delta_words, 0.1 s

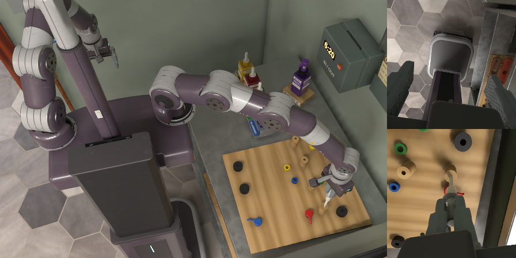R 365 1321 577, 1 100 0, 46 0 -89, 11. L -440 1175 1060, 0 100 0, 98 0 19, 94. Base. Camera 1511, -7 84 54, 100 8 0

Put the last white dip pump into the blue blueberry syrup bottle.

R left 5 up 41 away 9 tipaway 0 close 3 L right 0 tipaway 0 B500500500
